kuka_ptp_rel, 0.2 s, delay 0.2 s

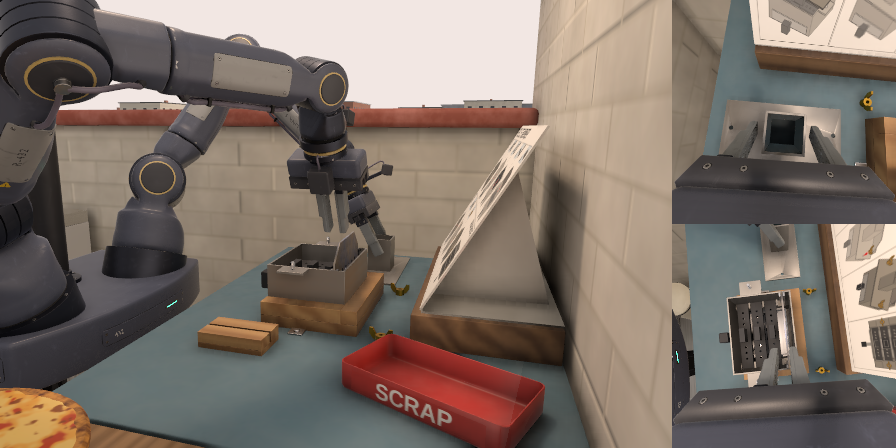R joints 4 50 53 81 139 -67 -35, 500 49 1001, 2 38 -93, 100 -3 1, 15. L joints 34 24 18 108 136 -21 13, 514 354 894, 47 0 -88, 0 -100 0, 74. Torso joints 482. Camera 720 -690 1154, -28 94 -20, 96 29 1

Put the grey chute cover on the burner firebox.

R: PTP_REL {A1 8.85, A2 -3.31, A3 2.89, A4 4.42, A5 3.01, A6 2.29, A7 -4.11}
L: PTP_REL {A1 -0.52, A2 0.32, A3 -0.52, A4 -0.15, A5 -0.51, A6 0.14, A7 0.48}
L: GRIP(31.8)
